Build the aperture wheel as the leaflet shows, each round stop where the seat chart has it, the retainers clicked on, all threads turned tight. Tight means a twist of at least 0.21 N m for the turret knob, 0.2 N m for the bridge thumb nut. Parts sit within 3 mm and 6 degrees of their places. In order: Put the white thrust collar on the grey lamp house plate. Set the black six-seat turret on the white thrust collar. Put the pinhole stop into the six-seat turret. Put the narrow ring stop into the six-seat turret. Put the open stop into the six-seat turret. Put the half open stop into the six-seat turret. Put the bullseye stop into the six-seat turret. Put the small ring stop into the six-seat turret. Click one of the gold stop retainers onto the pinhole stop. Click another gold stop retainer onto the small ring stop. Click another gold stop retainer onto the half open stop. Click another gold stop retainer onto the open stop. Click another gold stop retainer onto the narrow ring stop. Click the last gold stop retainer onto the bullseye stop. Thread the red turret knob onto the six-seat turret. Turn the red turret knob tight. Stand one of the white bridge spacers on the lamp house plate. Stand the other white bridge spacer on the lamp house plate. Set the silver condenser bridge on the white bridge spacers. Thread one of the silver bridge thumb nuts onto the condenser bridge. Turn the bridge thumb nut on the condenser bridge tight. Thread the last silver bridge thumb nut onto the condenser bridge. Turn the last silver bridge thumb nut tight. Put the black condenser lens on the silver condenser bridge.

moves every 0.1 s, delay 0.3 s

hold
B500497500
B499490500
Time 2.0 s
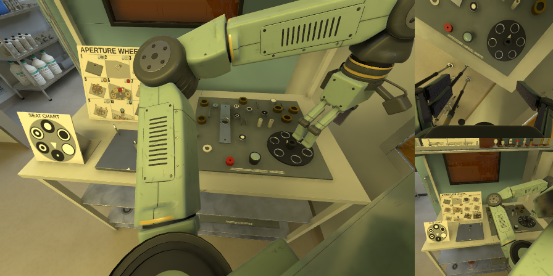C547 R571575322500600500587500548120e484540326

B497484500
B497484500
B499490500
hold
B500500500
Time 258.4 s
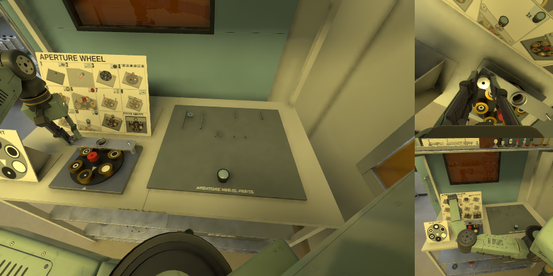C547 R385608349500600500592500538023e407564263

R500501499500499500510
hold
hold
hold
R500500500500497500500
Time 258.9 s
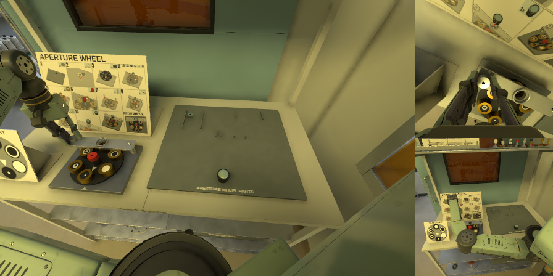C547 R385608349500600500593500537030e407564262

R500499500500479500500
R500499500500460500500
R500500500500451500500
R500500500500449500500
R500500500500449500500
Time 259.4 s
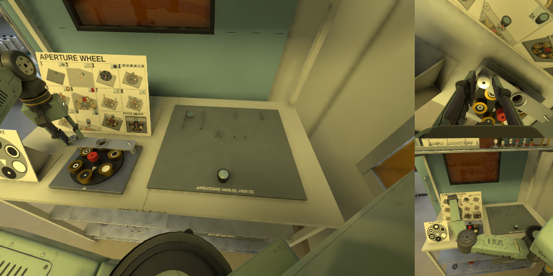C547 R385608349500600500578500563033e407563262

R500500500500449500500
R500500500500450500500
R500500500500450499500
R500500500500449499500
R500500500500449500500
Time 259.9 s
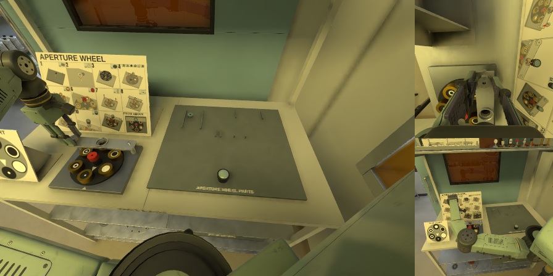C547 R385608349500600500494500600033e408561262

R500500500500449500500e500499500
R500500500500450500500
R500500500500449500500
R500500500500448500500
R500500500500449500500
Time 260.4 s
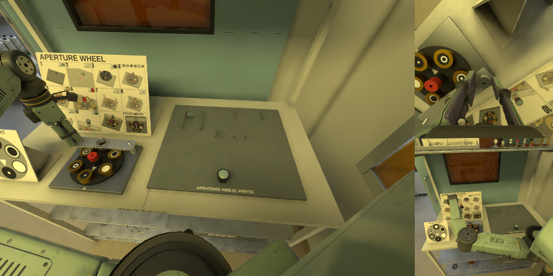C547 R385608349500600500416500554033e408559262

R500500500500450500500
R500500500500450500500
R500500500500450500500
R500499500500449500500
R500500500500449500500
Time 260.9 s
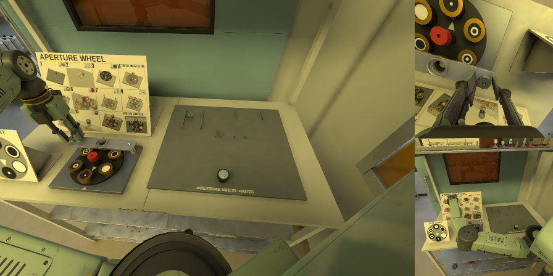C547 R385609349500600500408500462033e409556262

R500500500500449500500
R500500500500453500500
R500500500500470500500
R500500500500490500500
hold
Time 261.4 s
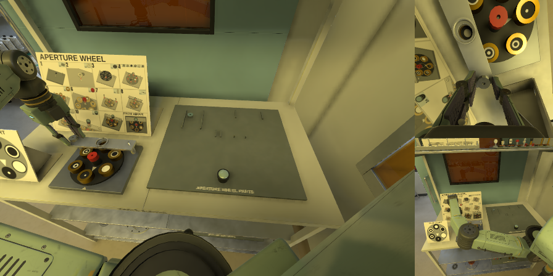C547 R385608349500600500476500403033e410552262

R500500500500500500480
hold
hold
hold
hold
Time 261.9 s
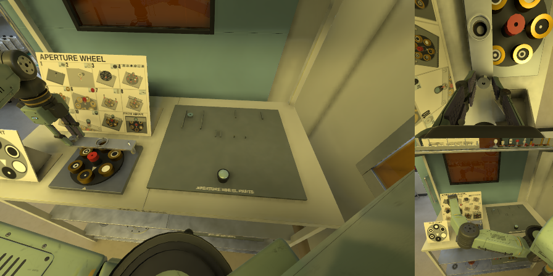C547 R385608349500600500485500401029e410552262

hold
hold
hold
R500500500500503500500
R500500500500521500500
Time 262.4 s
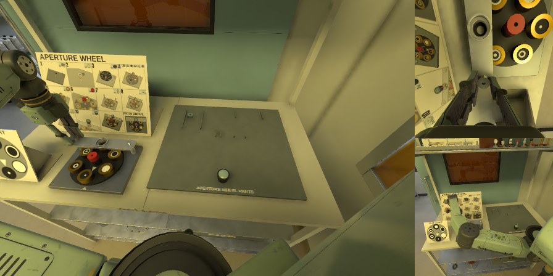C547 R385608349500600500485500401023e410552262

R500500500500540500500
R500500500500549500500
R500500500500550500500
R500500500500552500500
R500500500500552500500
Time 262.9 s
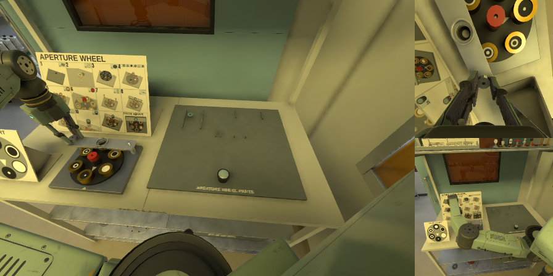C547 R385608349500600500441500420023e409554262

R500500500500551500500
R501500500500550500500
R501500500500550500500
R501500500500551500500
R501500500500550500500
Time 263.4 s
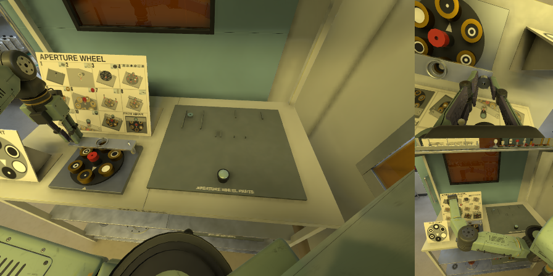C547 R385608349500600500400500503023e408557262

R501500500500551500500
R501500500500551500500
R501500500500552500500
R501500499500551500500
R501500499500550500500
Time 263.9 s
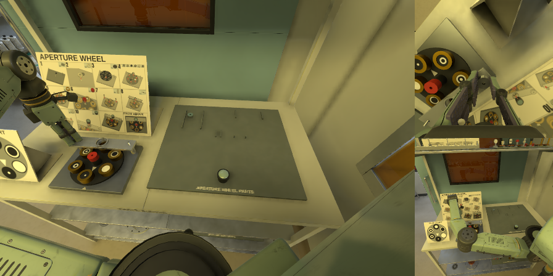C547 R385609349500600500444500583023e408560262

R501500499500550500500
R501500499500550500500
R501500499500550500500
R501500499500551500500
R501500499500551500500
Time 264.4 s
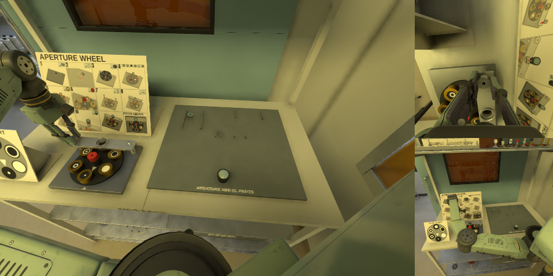C547 R385609349500600500534500594023e407562262

R501500499500548500500
R500500499500530500500
hold
hold
hold
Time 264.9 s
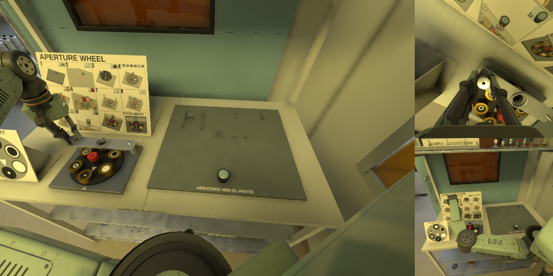C547 R385609349500600500592500538023e407564263

R500500499500500500510
hold
hold
hold
R500500500500488500500
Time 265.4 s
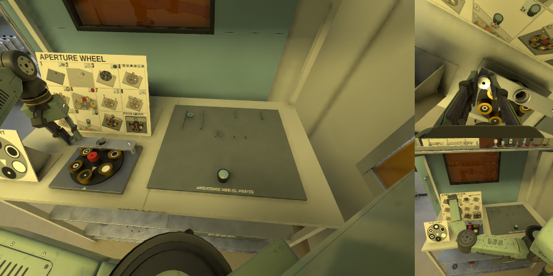C547 R385609349500600500593500536030e407564263

R500500500500468500500
R500500500500454500500
R500500500500450500500
R500500500500450500500
R500500500500449500500
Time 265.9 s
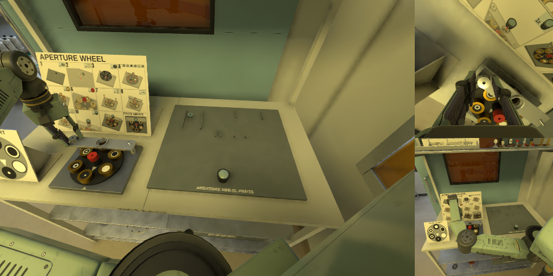C547 R385609349500600500571500571033e407563262

R500500500500449500500
R500500500500450500500
R500500500500449500500
R500500500500449500500
R500500500500449500500
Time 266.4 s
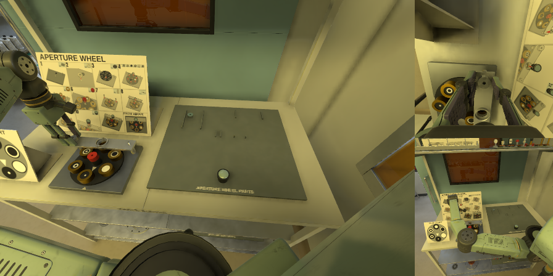C547 R385609349500600500485500599033e408561262

R500500500501449500500
R500500500501449500500
R500500500500449500500
R500500500500449500500
R500500500500450500500
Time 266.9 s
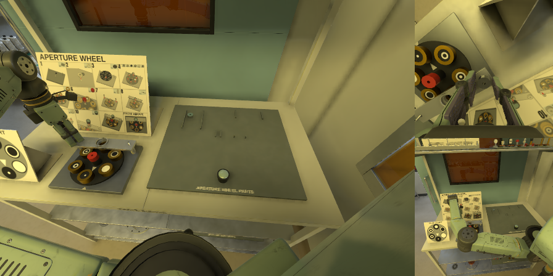C547 R385609349500600500411500545033e408558262

R500500500500450500500e500499501
R500499500500450500500
R500500500500448500500
R500500500500449500500
R500500500500450500500
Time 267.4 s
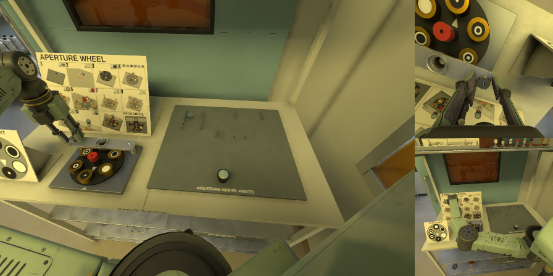C547 R385609349500600500411500454033e409556262

R500500500500450500500
R500500500500461500500
R500500500500481500500
R500500500
R500500500500500500500
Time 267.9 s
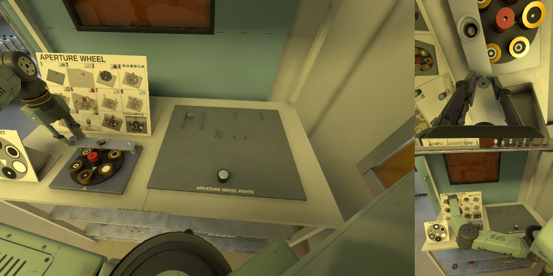C547 R385609349500600500481500402033e410553262

R500500500500500500480
hold
hold
hold
hold
hold
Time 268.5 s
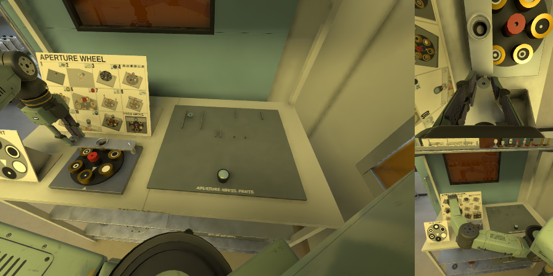C547 R385609349500600500485500401025e410553262

hold
hold
R500500500500511500500
R500500500500532500500
R500500500500546500500
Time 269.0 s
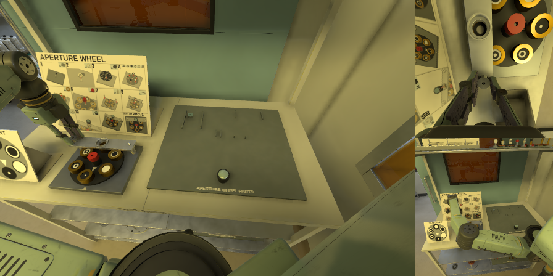C547 R385609349500600500485500401023e410553262

R500500500500550500500
R501500500500550500500
R501500500500551500500
R501500500500551500500
R501500500500551500500
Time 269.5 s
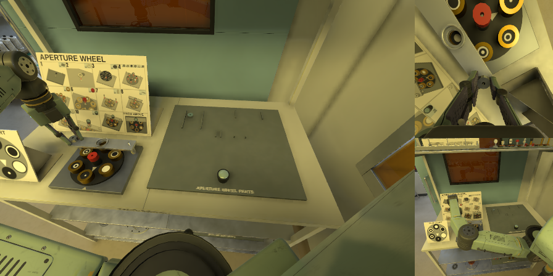C547 R385609349500600500426500433023e409556262

R501500500500550500500
R501500500500551500500
R501500500500551500500
R501500499500550500500
R501500499500550500500
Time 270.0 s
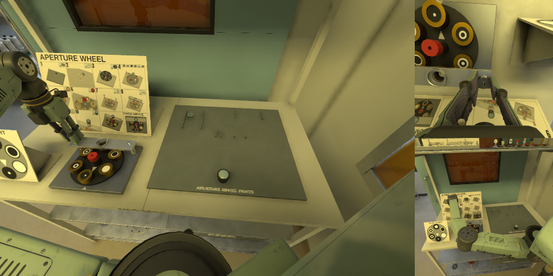C547 R385609349500600500402500522023e408559262

R501500499500550500500
R501500499499551500500
R501500499499550500500
R501500499500551500500
R501500499500551500500
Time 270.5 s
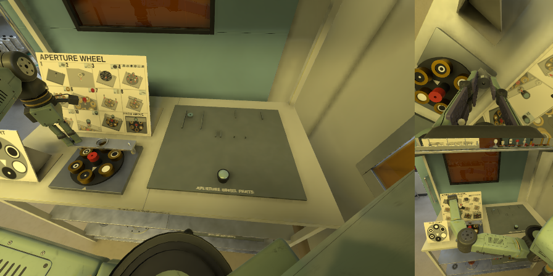C547 R385609349500600500461500592023e408561262

R500500499500551500500
R500500499500551500500
R500500499500550500500
R500500499500550500500
R500500499500539500500
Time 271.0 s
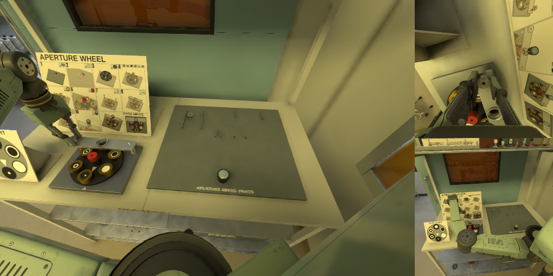C547 R385609349500600501553500585023e407564262

R500500499500519500500
hold
hold
R500500499499499500510
hold
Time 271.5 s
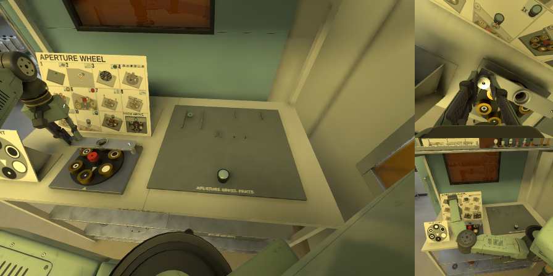C547 R385609349500600501593500536023e407565262

hold
hold
R500500500500497500500
R500500500500479500500
R500500500500460500500
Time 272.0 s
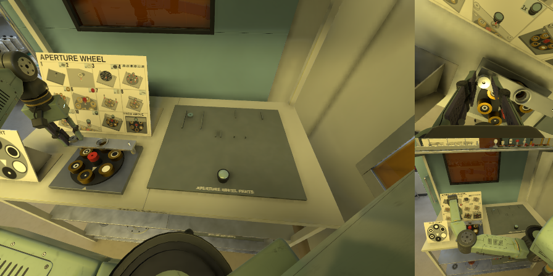C547 R385609349500600500593500537033e407564263

R500500500500450500500
R500500501500449500500
R500500500500449500500
R500500500500449500500
R500500500500450500500
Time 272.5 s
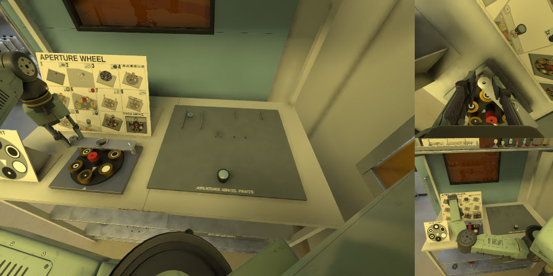C547 R385609349500600500557500582033e407563262

R500499500500449500500
R500499500500450500500
R500500500500450500500
R500500500500450500500
R500500500500449500500
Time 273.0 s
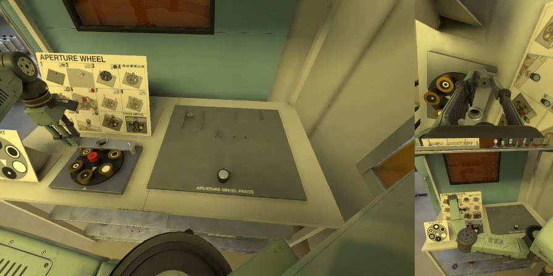C547 R385609349500600500465500594033e408561262

R500500500500450500500
R500500500500449500500
R500499500500449500500e500499500
R500500500500449500500
R500501500500449500500
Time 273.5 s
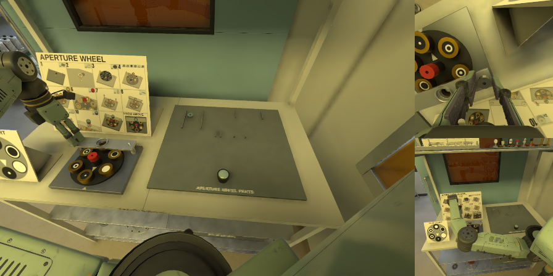C547 R385609349500600500404500527033e408558262

R500500500500449500500
R500499500500449500500
R500499500500450500500
R500500500500450500500
R500500500500452500500
